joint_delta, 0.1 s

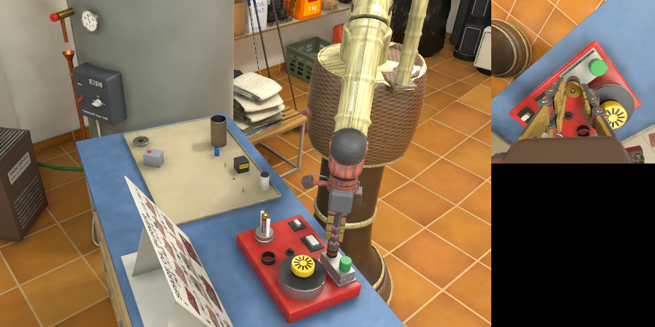R joints -67 47 25 66 1 42 -93, 307 645 135, -1 -1 -100, 35 94 -1, 25. Torso joints 448. Base. Camera 685 1513 997, -14 -81 -57, -99 15 2

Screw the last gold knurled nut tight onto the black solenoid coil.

R501500500500504498790496
